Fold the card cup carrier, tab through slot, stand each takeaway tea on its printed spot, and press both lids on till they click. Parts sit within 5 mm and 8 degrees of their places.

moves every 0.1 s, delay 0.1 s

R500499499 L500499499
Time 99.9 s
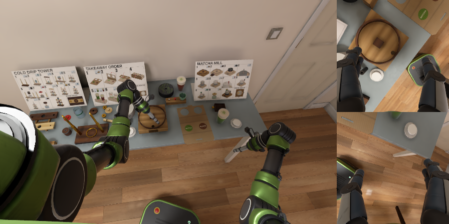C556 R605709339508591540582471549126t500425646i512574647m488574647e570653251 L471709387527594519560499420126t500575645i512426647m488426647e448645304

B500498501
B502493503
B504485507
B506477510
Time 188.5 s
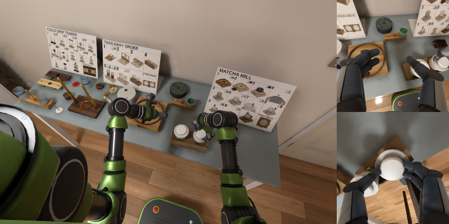C556 R541694345500600500568500427046t500466645i512530646m488528646e555655248 L488668367539567563585500447058t500538646i512463647m488463647e449657259

R500497498t500497500i500503500m500503500
R500487498t500497500i500503500m500504500
R500475498t500497500i500503500
R500465496502500499500t500499500i500503500m500504500
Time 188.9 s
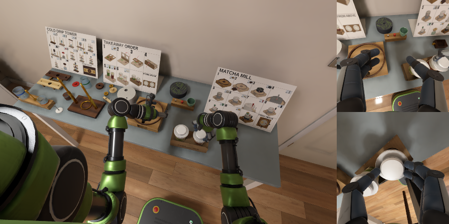C556 R541691345500600500568500427053t500462645i512534646m488532646e555655248 L488668367539567563585500447058t500538646i512463647m488463647e449657259

R500461490504500496500m500504500
R501461478509500491500i500502500
R502461465513501487500
R503463454515501484500m500501501
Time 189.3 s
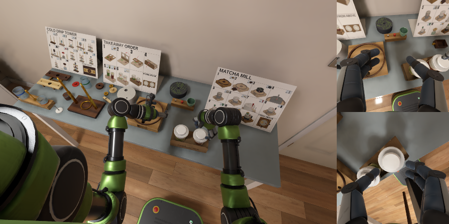C556 R541680341505600506568501427056t500462645i512536646m488536646e554656242 L488668367539567563585500447058t500538646i512463647m488463647e449657259

R504463449516501483500m500501501
R504464448515500482500
R504466451514500483500
R503475464510499488500
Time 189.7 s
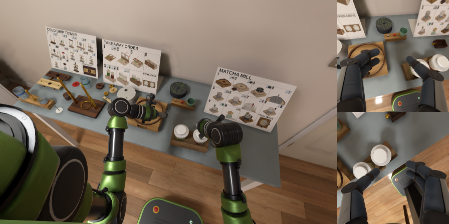C556 R543669327523595523568501427057t500462645i512536646m488537647e555657225 L488668367540567563585500447058t500538646i512463647m488463647e449657259

hold
hold
hold
R500500498
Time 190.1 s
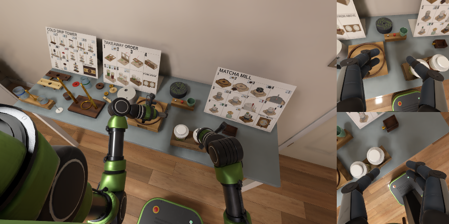C556 R544664321531591529569500427057t500462645i512536646m488537647e557657219 L488668367539567563585500447058t500538646i512463647m488463647e449657259

hold
hold
hold
hold
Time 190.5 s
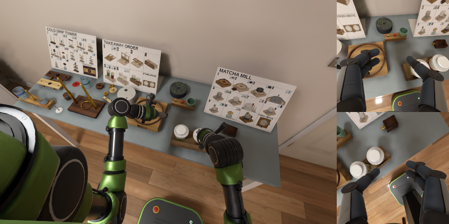C556 R544664320531591529569500427057t500462645i512536646m488537647e557657219 L488668367539567563585500447058t500538646i512463647m488463647e449657259

hold
hold
hold
hold
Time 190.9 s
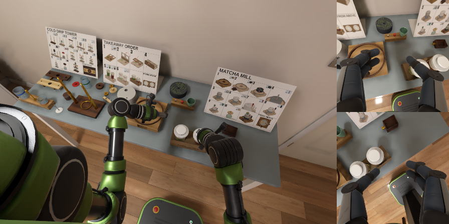C556 R544664320531591529569500427057t500462645i512536646m488537647e557657219 L488668367539567563585500447058t500538646i512463647m488463647e449657259

R500499499
hold
hold
hold
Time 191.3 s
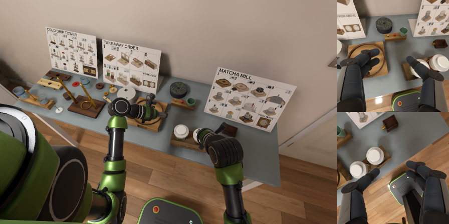C556 R544664320531591529569500427057t500462645i512536646m488537647e557657219 L488668367539567563585500447058t500538646i512463647m488463647e449657259

done
